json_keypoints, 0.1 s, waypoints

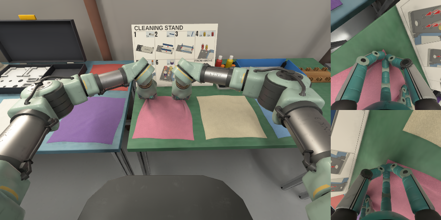R 652 -72 18, 42 -1 -91, -91 2 -42, 0, tips 0 -5 148, 7 2 148, -4 4 148. L 657 78 17, 43 -3 -90, 90 -3 43, 1, tips 0 7 148, 14 -3 148, -4 -3 148. Base. Head 0 48. Camera 104 1 533, 67 0 -75, 0 -100 0
{"right": {"points": [601.3, -71.0, 126.5, 661.3, -72.6, 22.1, 643.2, -72.2, 13.6], "thumb": [0.0, -4.6, 147.8], "index": [7.2, 2.2, 147.5], "middle": [-4.5, 4.2, 147.9]}, "left": {"points": [605.6, 80.7, 125.6, 666.7, 77.3, 21.9, 647.5, 78.0, 12.7], "thumb": [0.0, 6.8, 148.1], "index": [13.7, -2.6, 147.8], "middle": [-4.1, -3.3, 147.7]}, "base": [0.0, 0.0, 0.000], "head": [-0.001, 0.838]}

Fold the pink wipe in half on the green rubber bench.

{"right": {"points": [603.2, -71.2, 124.0, 671.2, -73.7, 23.0, 633.6, -72.4, 6.1], "thumb": [0.0, 14.7, 136.2], "index": [-16.4, -9.8, 131.2], "middle": [17.8, -10.2, 131.1]}, "left": {"points": [607.2, 79.5, 121.2, 674.2, 77.0, 20.0, 640.2, 77.9, 4.3], "thumb": [0.0, -13.6, 136.0], "index": [-13.6, 8.0, 131.7], "middle": [18.0, 10.6, 130.4]}, "base": [-0.4, -0.3, 0.000], "head": [0.015, 0.838]}
